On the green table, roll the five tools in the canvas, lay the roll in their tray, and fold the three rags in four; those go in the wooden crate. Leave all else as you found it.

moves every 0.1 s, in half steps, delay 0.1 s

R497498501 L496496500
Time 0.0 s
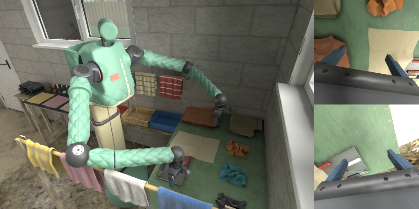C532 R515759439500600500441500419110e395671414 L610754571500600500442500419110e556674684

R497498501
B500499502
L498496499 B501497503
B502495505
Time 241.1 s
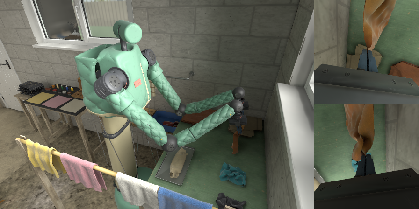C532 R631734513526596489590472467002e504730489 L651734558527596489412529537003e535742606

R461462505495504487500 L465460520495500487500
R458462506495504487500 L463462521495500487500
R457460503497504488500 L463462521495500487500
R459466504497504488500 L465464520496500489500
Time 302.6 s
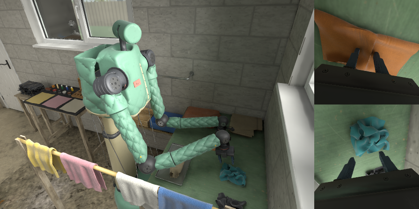C532 R602766474523597490589475462066e469744458 L616798559500600500461500408040e493755587

hold
L499498502500500500497
hold
L500498500500500500497
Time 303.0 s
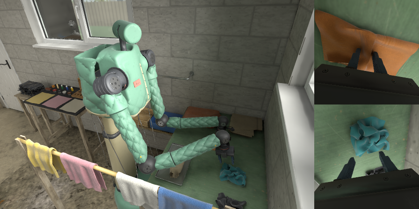C532 R602766474523597490589475463066e469744458 L616798559500600500461500408034e493755587

L498498499
L497498501500500500497
L497498501
L497498501500500500497
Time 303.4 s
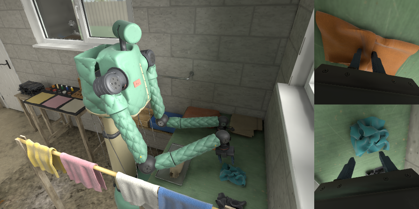C532 R602766474523597490589475463066e469744458 L616798559500600500461500408028e493755587

hold
L497498501500500500497
hold
L500498500500500500497
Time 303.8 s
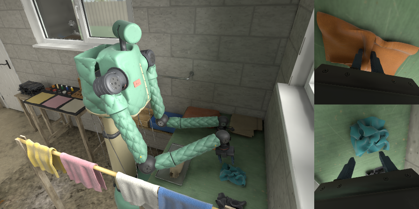C532 R602766474523597490589475463066e469744458 L616798559500600500461500408022e493755587

hold
L499498502501500498497
L497498501
L497498501500500500497
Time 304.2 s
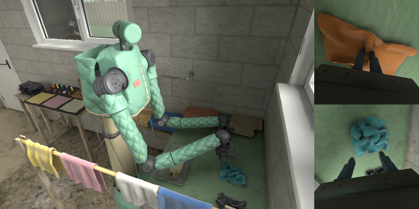C532 R602766474523597490589475462066e469744458 L616798559500600501461501408016e493755588

hold
L499498502500500500497
hold
L497498501500500500497
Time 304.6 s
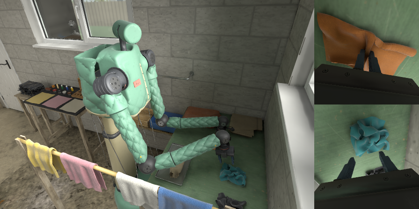C532 R602766474523597490589475463066e469744458 L616798559500600500461500408012e493755587

hold
L498498499500500500497
hold
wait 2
L499482502499500497496
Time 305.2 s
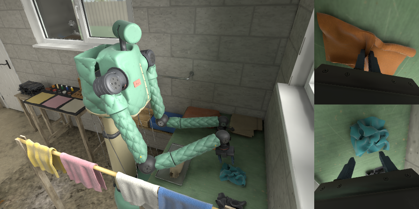C532 R602766474523597490589475463066e469744458 L616798559500600501461500408011e493755587

L499464502498500495500
L498452499496500494500
L498452499498500495500
L497450501498500495497
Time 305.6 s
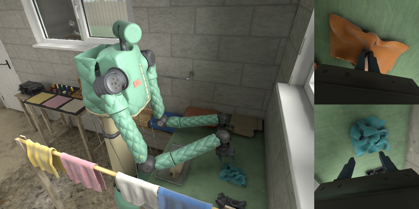C532 R602766474523597490589475463066e469744458 L616791559503600499461500408009e492756587

L499448502498500495500
L499448502498500495500
L498446499498500495500
L498444499497500492497
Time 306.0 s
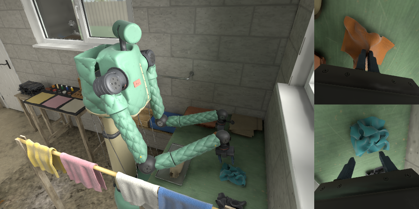C532 R602766474523597490589475462066e469744458 L616781559507600498461500408007e492756587

L498442499496500489500
L497442501496500489500
L497438501496500489500
L499434502496500489497
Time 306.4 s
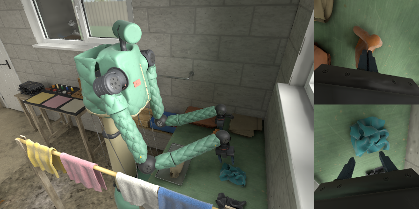C532 R602766474523597490589475463066e469744458 L616769559514599495461501408003e491756587

L498440499495500491500
L498460499496500494500
L498484499499500497504
L499496502
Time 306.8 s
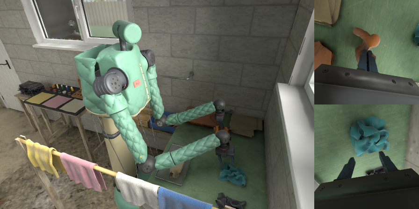C532 R602766474523597490589475462066e469744458 L616759559519598492461500408003e491756586

hold
hold
hold
hold
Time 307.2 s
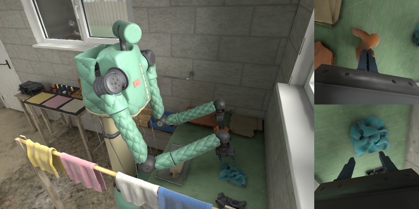C532 R602766474523597490589475463066e469744458 L616760559519598492461500408003e492756586

hold
L497498501
hold
hold
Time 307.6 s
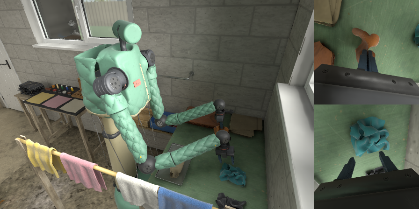C532 R602766474523597490589475463066e469744458 L616760559519598492461500408003e492756586

hold
hold
R496502514512500497500
R494508528525500491500
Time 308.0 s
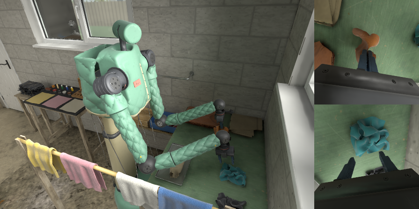C532 R602766475523597493589476462066e468744459 L616760559519598492461500408003e491756586

R492510534533500490500
R492510534533498488500
R495508533533498488500
R494510534533500488500e478520536
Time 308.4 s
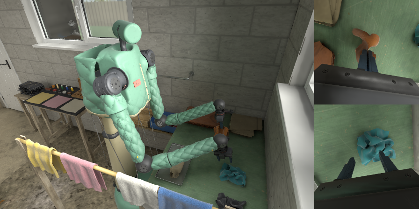C532 R601768481530595513588478458066e463747463 L616760559519598492461500408003e491756586

R494508534533500488500e479518539
R492508534533498488500e479516534
R493508532533498488500
R493508532533498488500
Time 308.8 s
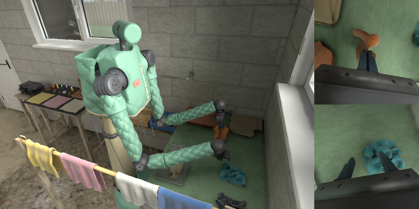C532 R600771488538584538586482453066e456752472 L616760559519598492461500408003e492756586

R493506532533498490500
R493506532533500490500
R493506532533500488500
R492504529531500489500
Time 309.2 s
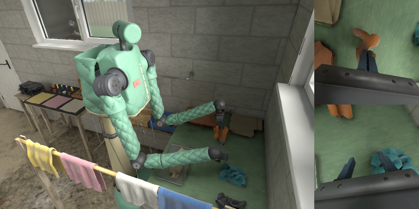C532 R599773494543572554586487450066e452754476 L616760559519598492461500408003e492756586

R494502519518500493500
hold
hold
hold
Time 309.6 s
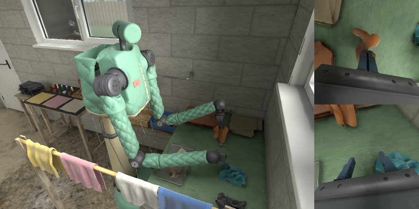C532 R599773497546564562585488449066e449756481 L616760559519598492461500408003e492756586

hold
R496494498492500503500 L505496498503516497500e518498510
R495490496484500506500 L512496497507532494500
R496488494480500507500e519494486 L515498496509538495500
R496490494478500506500e518494488 L513498495509538495500
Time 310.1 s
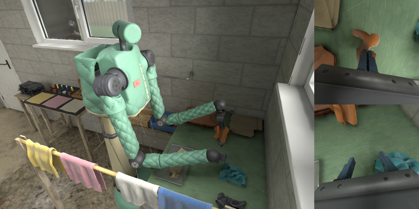C532 R598773497544568559585488449066e450755479 L618760558520598493452504412003e493756589

R495490496478500506500 L512498497509538495500
R494492493480500507500 L510498498507538494500
R494492493479500508500 L509498495507538494500
R494490493479502508500 L506498496508538492500
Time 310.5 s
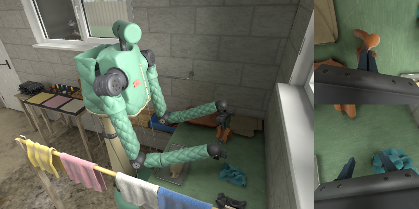C532 R598771495540579546586484452066e452754476 L621760557522597493428511432003e500756601

R496490494480502507500 L506498496509538493500
R496492494480500507500 L505498498509538495500
R495492496480500507500 L505498498507538494500
R494492493478502506500 L503498497507540494500
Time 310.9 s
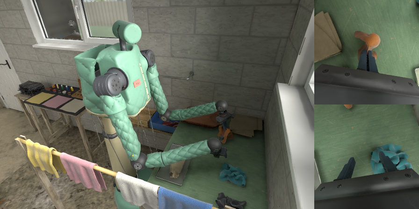C532 R597770494537586535587482454066e454753473 L623760557524597493414518452003e503756608

R494492493478500506500 L503498497509538495500e524492536
R495492491479500508500 L501498498509538493500
R496494494479500508500 L501500498509538493500
R496496494480502507500e526492496 L501500498507538494500
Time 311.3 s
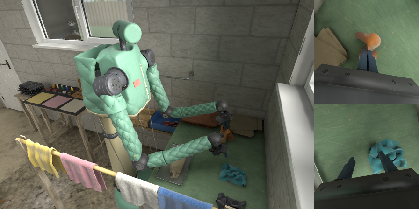C532 R597769493532593519588479456066e458751470 L624761556526596492405525482003e507754620

R496494494480502507500 L501500498507538494500
R493494495480500507500 L499500497509538495500
R494494493480500507500 L498500499509538495500
R494496493480500507500 L498500499509538495500
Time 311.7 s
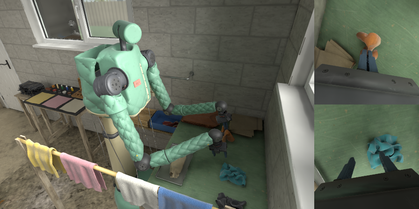C532 R596769492527596505588477459066e461750468 L624761556528596490405529510003e512752630

R497496492480502507500 L497500497507538494500e521486531
R496496494480502507500 L499500497508536492500
R495496496487500505500 L496506498503524493500
L494512499499510491500
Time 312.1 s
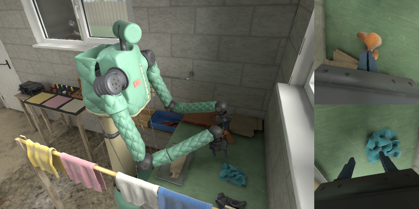C532 R596768491523597492589476461066e464748467 L625762556529595488411531533003e514750636

L491520501498502490500
L490524502496500489500
L489526504496500489500
L487526505497500492500
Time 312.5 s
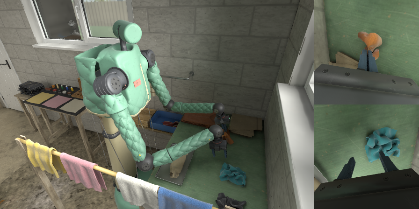C532 R596768491522597490589476462066e465748466 L623767556535593485415538536003e508751641

R498498499 L490514502498500495500
hold
hold
hold
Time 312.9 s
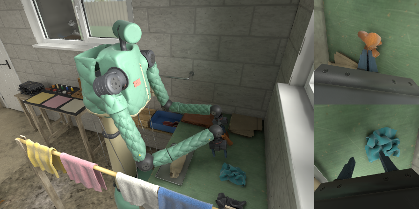C532 R596768491522597490589476462066e465748466 L622771557538591484416541536003e506751642

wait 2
R496496498 L497496497
hold
R497498497
hold
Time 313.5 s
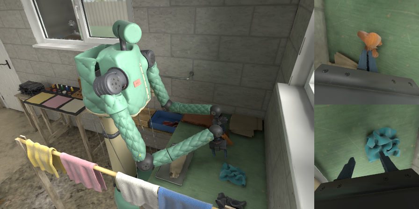C532 R596768490522597490589476462066e465748466 L622770556538591484416541536003e506751642

R496498498
L496498500
L492506503498500495500
L487514505496500489500e473508502
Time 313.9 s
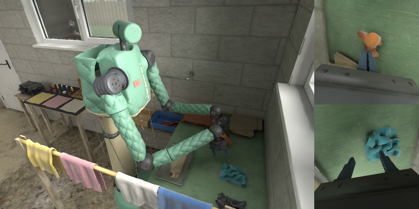C532 R595768490522597490589476462066e465748466 L622771556538591484416541536003e506751642

L480518507497500488500
L478520506497500488500
L477518508494500489500
L476520509494500489500
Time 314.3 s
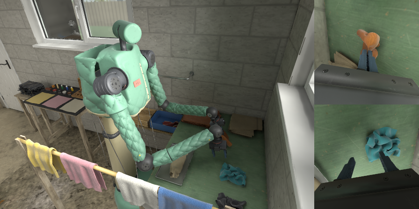C532 R595768490522597490589476462066e465748466 L618776558546587481420549534003e496753646

L476516509495500487500
L477516508497500488500
L477518508498500490500
L478516506497500492500
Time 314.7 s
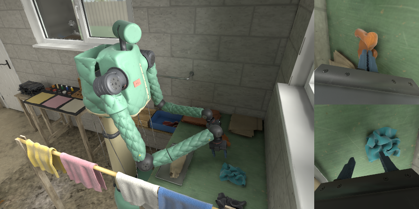C532 R595768490522597490589476462066e465748466 L614780560552583479424556532003e487753650

L478516506497500492500
L478516506497500492500
L477516508497500492500
L479514508497500492500
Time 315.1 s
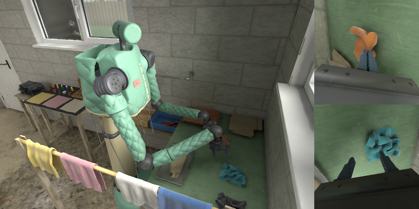C532 R595768490522597490589476462066e465748466 L609784562557579477427561531003e480754653

L479514508497500492500e471502503
L477512508497500492500
L475512507497500492500
L477512508497500492500
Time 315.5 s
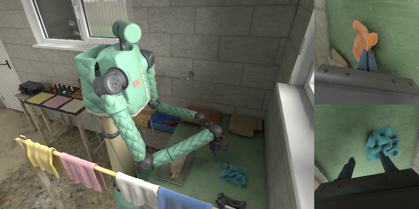C532 R595768490522597490589476462066e465748466 L605787564561575475431566530003e472754655

L475514509498500495500
L474512510
L472512510499500497500
L472510510498500495500
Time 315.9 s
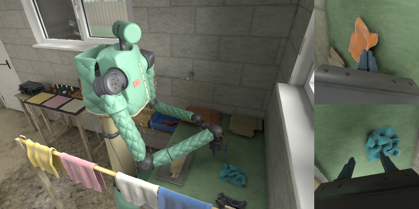C532 R595768490522597490589476462066e465748466 L601790566562574474432568529003e467753657

L469508511
L469508511500500496500
L469508511500500496500e470498504
L469508511497500497500e469498502
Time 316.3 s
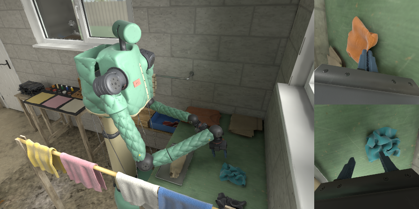C532 R595768490522597490589476462066e465748466 L594793568565571473434570528003e459752660

L480504507e484498502
hold
L498498499
hold
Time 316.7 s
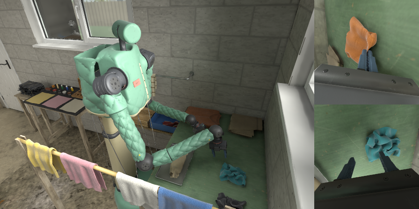C532 R595768490522597490589476462066e465748466 L592794569565571472435571527003e456751661

L498496499501500498515
hold
L498496499500500500500
hold
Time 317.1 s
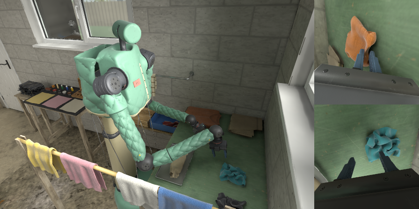C532 R595768490522597490589476462066e465748466 L592794569565570473435571527018e455751661

L498498499
hold
hold
L494496499
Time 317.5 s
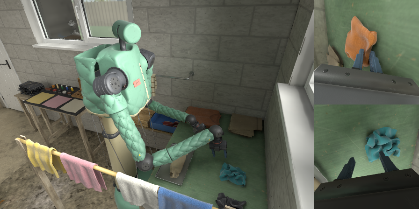C532 R595768490522597490589476462066e465748466 L592794569565571473435571527018e456751661

L478492506501500503503
L463486515502500505500
L463478515504500506500
L472472510503500508500
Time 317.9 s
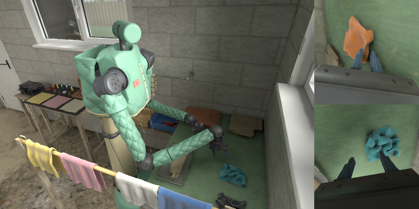C532 R595768490522597490589476462066e465748466 L587792571563573474433568528021e453750664

L488462503507500514500e527502503
L497454501510500522500e554506497
L504444495510500526500e572508490
L507442494512500529500e581508485
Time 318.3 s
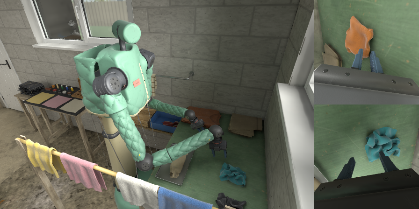C532 R595768490522597490589476462066e465748466 L586783572553582478424557532021e460750664

L510444491512500529500e590512473
L514452487513500530500e595512462
L522458479513500530500e605512449
L530462471513500530500e609508438
